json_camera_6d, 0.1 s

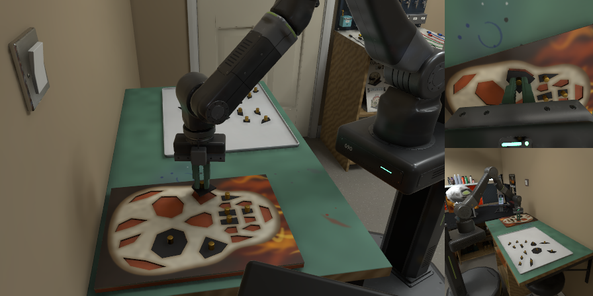R -48 81 879, 1 86 51, 100 1 -4, 11. Base. Camera 571, 0 -86 -51
{"arm": {"position": [-0.048, 0.081, 0.879], "rotation": [0.039, -0.513, 0.857, 0.999, 0.011, -0.039], "gripper": 0.011}, "base": [0.000, 0.000, 0.000]}

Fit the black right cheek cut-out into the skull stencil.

{"arm": {"position": [-0.048, 0.084, 0.877], "rotation": [0.019, -0.511, 0.859, 1.000, 0.000, -0.023], "gripper": 0.000}, "base": [0.000, 0.000, 0.000]}
